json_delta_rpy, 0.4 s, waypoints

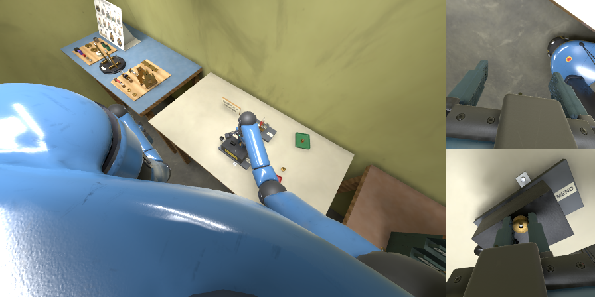R 493 72 98, 0 0 -100, -66 -76 0, 24. L 300 596 123, 0 0 -100, 0 -100 0, 94. Base. Camera 88 24 855, 40 16 -90, 38 -93 0

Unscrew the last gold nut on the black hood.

{"right": {"position": {"x": -0.8, "y": -0.3, "z": 0.6}, "rotation": {"roll": 0.0, "pitch": 0.0, "yaw": 51.2}, "grip": 0.00}, "left": {"position": {"x": -0.4, "y": -0.1, "z": 0.2}}}
